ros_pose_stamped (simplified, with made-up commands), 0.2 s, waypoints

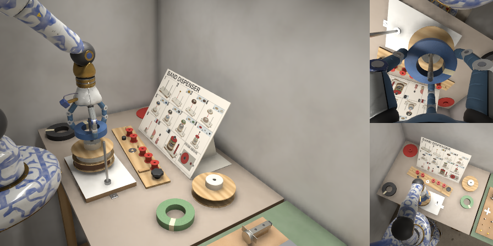R 355 70 166, -1 -2 -100, 9 100 -2, 101, tips 0 -60 147, 50 29 147, -50 29 147. Base. Camera 100 -883 676, 50 74 -46, 84 -54 4
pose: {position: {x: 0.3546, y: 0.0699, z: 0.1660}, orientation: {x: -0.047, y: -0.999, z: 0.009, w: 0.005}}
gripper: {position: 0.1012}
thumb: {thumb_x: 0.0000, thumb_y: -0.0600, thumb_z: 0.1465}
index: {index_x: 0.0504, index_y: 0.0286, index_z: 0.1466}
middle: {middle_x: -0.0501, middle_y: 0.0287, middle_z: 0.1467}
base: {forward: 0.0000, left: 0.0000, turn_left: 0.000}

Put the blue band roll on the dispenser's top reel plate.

pose: {position: {x: 0.3548, y: 0.0699, z: 0.1408}, orientation: {x: -0.047, y: -0.999, z: 0.011, w: 0.001}}
gripper: {position: 0.0864}
thumb: {thumb_x: 0.0000, thumb_y: -0.0465, thumb_z: 0.1463}
index: {index_x: 0.0327, index_y: 0.0185, index_z: 0.1455}
middle: {middle_x: -0.0324, middle_y: 0.0185, middle_z: 0.1456}
base: {forward: -0.0001, left: 0.0002, turn_left: 0.000}
